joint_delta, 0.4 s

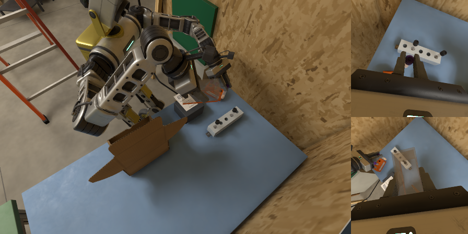R joints 117 51 -71 83 -84 97 14, 510 -267 1254, 53 23 -82, 40 -92 0, 44. L joints 80 19 -70 87 -129 68 39, 603 -17 1025, 65 -35 -68, -47 -88 0, 19. Torso joints 379. Base. Camera 533 -597 1656, -16 48 -86, 95 30 -1

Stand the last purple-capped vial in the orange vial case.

R500500500500500500501490 L481598494608464542592481 B500500500
